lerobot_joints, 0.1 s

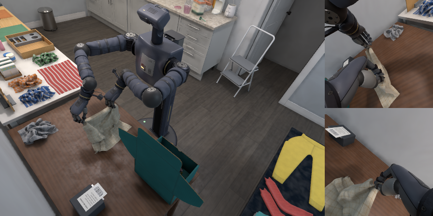R joints 88 19 -93 90 54 -69 71, 609 10 180, 0 5 -100, 99 14 0, 0, tips 14 44 124, 21 53 126, 6 51 125, -12 47 122, -28 49 110. L joints 99 19 -104 129 54 -87 114, 411 -2 180, 0 -5 -100, -100 3 0, 0, tips 16 -41 124, 22 -52 126, 8 -51 125, -13 -47 122, -27 -49 109. Torso joints 704. Base. Camera 868 768 1057, -55 -44 -71, -70 71 11
{"right_j1.pos": 88.1, "right_j2.pos": 19.4, "right_j3.pos": -92.8, "right_j4.pos": 90.2, "right_j5.pos": 54.4, "right_j6.pos": -68.9, "right_j7.pos": 71.4, "right_grip.pos": 0, "right_thumb_x.pos": 14.5, "right_thumb_y.pos": 43.6, "right_thumb_z.pos": 123.6, "right_index_x.pos": 21.4, "right_index_y.pos": 52.5, "right_index_z.pos": 125.9, "right_middle_x.pos": 5.9, "right_middle_y.pos": 51.3, "right_middle_z.pos": 125.1, "right_ring_x.pos": -12.1, "right_ring_y.pos": 47.3, "right_ring_z.pos": 121.8, "right_little_x.pos": -27.6, "right_little_y.pos": 48.7, "right_little_z.pos": 109.5, "left_j1.pos": 99.2, "left_j2.pos": 19.4, "left_j3.pos": -104.4, "left_j4.pos": 129.2, "left_j5.pos": 53.6, "left_j6.pos": -86.5, "left_j7.pos": 113.7, "left_grip.pos": 0, "left_thumb_x.pos": 16.3, "left_thumb_y.pos": -41.0, "left_thumb_z.pos": 124.1, "left_index_x.pos": 22.0, "left_index_y.pos": -52.5, "left_index_z.pos": 126.1, "left_middle_x.pos": 7.8, "left_middle_y.pos": -51.0, "left_middle_z.pos": 125.3, "left_ring_x.pos": -12.8, "left_ring_y.pos": -47.0, "left_ring_z.pos": 121.7, "left_little_x.pos": -27.5, "left_little_y.pos": -48.6, "left_little_z.pos": 108.9, "t1.pos": 704.5, "forward.pos": 0.0, "left.pos": 0.0, "turn_left.pos": 0.0}

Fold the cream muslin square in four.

{"right_j1.pos": 86.3, "right_j2.pos": 22.6, "right_j3.pos": -94.9, "right_j4.pos": 91.6, "right_j5.pos": 52.3, "right_j6.pos": -65.6, "right_j7.pos": 71.7, "right_grip.pos": 0, "right_thumb_x.pos": 21.3, "right_thumb_y.pos": 82.8, "right_thumb_z.pos": 98.9, "right_index_x.pos": 19.0, "right_index_y.pos": 27.7, "right_index_z.pos": 112.7, "right_middle_x.pos": 5.1, "right_middle_y.pos": 39.3, "right_middle_z.pos": 118.5, "right_ring_x.pos": -12.1, "right_ring_y.pos": 47.2, "right_ring_z.pos": 121.8, "right_little_x.pos": -28.0, "right_little_y.pos": 49.5, "right_little_z.pos": 109.5, "left_j1.pos": 96.1, "left_j2.pos": 14.5, "left_j3.pos": -106.7, "left_j4.pos": 125.2, "left_j5.pos": 50.2, "left_j6.pos": -86.2, "left_j7.pos": 116.0, "left_grip.pos": 0, "left_thumb_x.pos": 21.6, "left_thumb_y.pos": -80.9, "left_thumb_z.pos": 99.8, "left_index_x.pos": 18.1, "left_index_y.pos": -28.0, "left_index_z.pos": 113.5, "left_middle_x.pos": 5.1, "left_middle_y.pos": -39.1, "left_middle_z.pos": 119.2, "left_ring_x.pos": -12.7, "left_ring_y.pos": -46.8, "left_ring_z.pos": 121.6, "left_little_x.pos": -27.1, "left_little_y.pos": -49.3, "left_little_z.pos": 108.7, "t1.pos": 704.9, "forward.pos": 0.0, "left.pos": 0.0, "turn_left.pos": 0.0}
